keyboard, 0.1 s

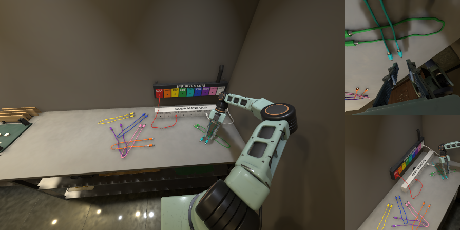R 264 675 492, -27 87 -42, 83 -1 -56, 30. Base. Head -4 44. Camera 757, 0 69 72, 100 0 0

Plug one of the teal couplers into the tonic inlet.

> f11 w1
